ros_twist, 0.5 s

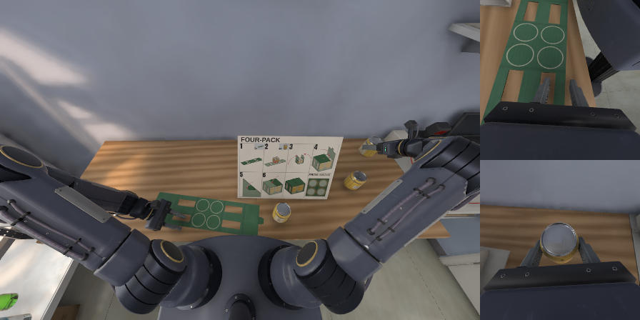R 546 -616 163, 70 14 -71, 20 -98 0, 64. L 244 252 17, -11 -70 -71, -99 15 1, 37. Base. Head 0 53. Camera 47 -1 717, 60 0 -80, 0 -100 0

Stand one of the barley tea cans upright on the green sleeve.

right_twist: {linear: {x: -0.095, y: 0.150, z: 0.027}, angular: {x: 0.00, y: 0.00, z: 0.59}}
right_gripper: {position: 0.055}
left_twist: {linear: {x: 0.000, y: -0.001, z: 0.075}, angular: {x: 0.00, y: 0.00, z: 0.00}}
left_gripper: {position: 0.037}
cmd_vel: {linear: {x: 0.000, y: 0.000}, angular: {z: 0.000}}
head: {pan: 0.00, tilt: 0.00}
